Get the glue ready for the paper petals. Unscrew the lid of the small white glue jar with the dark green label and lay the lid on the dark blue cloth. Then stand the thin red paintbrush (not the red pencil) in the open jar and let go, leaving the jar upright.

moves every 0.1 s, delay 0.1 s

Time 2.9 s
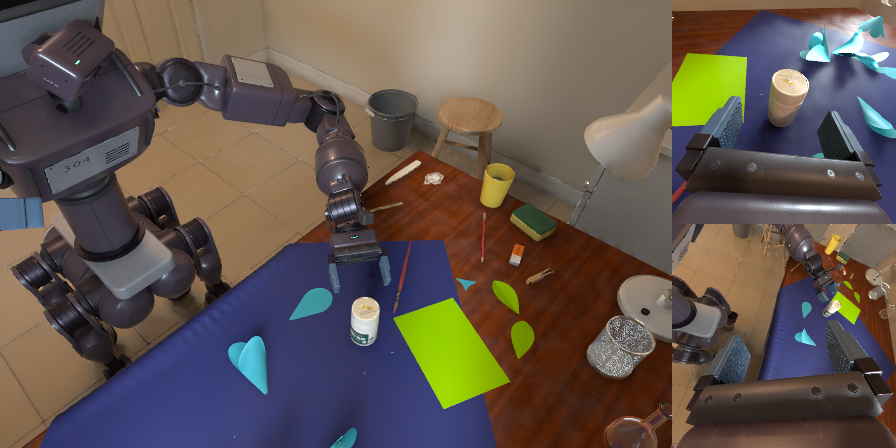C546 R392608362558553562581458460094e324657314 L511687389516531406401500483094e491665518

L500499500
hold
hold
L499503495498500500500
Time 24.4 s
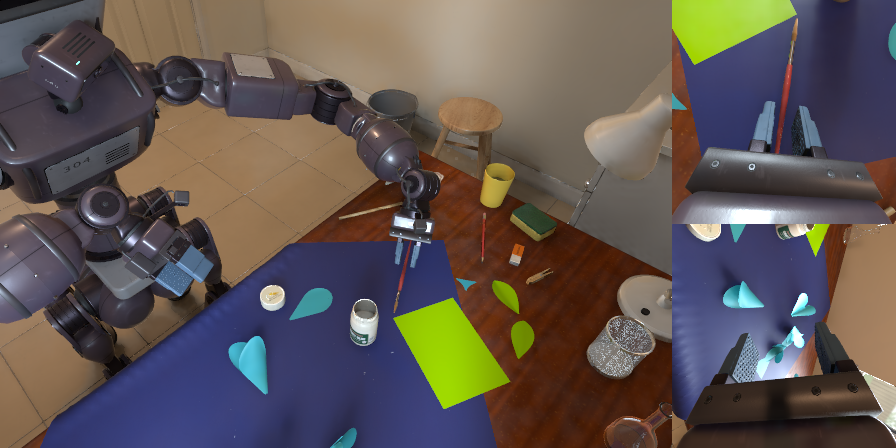C546 R441652367571567477564426479070e352627312 L538704418482579441404500528024e495655515

L500505500
L500505500
L500505500
L500505500
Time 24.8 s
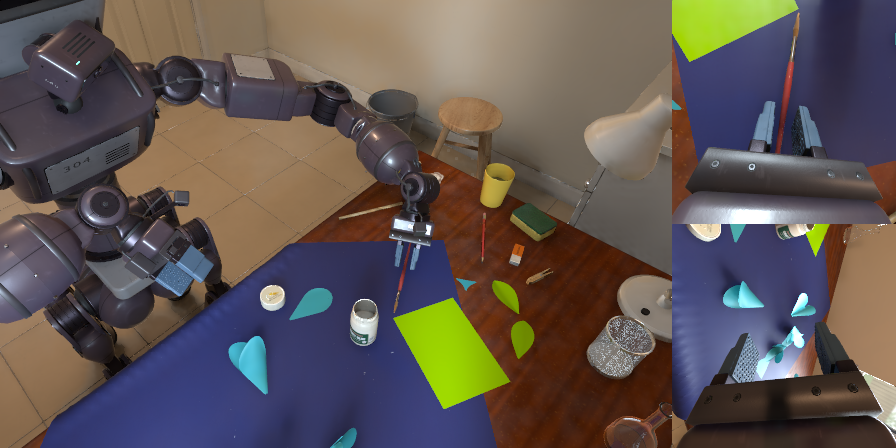C546 R441652367571567477564426479070e352627312 L538706417482579441404500528024e495656514

L500500500
L500500500
hold
hold
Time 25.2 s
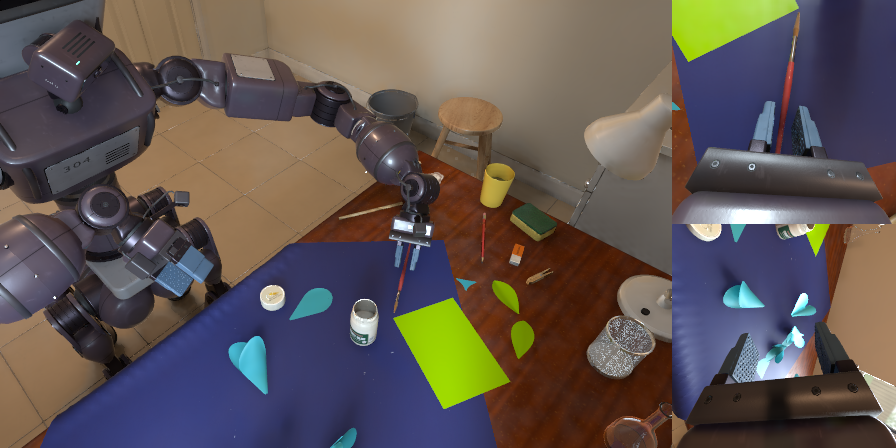C546 R441653367571567477564426479070e352627312 L538707417482579441404500528024e495657514

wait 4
L500499500500500500490
L500499500500500500490
L500499500500500500476
L500500500
hold
hold
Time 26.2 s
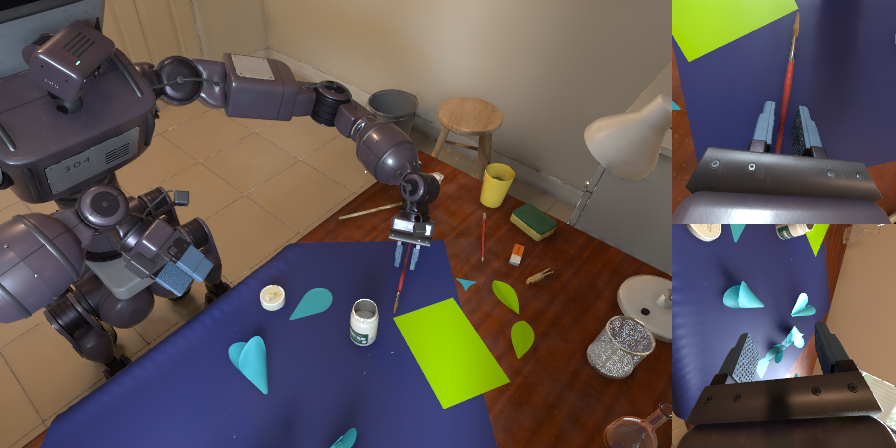C546 R441652367571567477564426479070e352627312 L538706417482579441404500528024e495656514

hold
hold
L500498500
L500491500
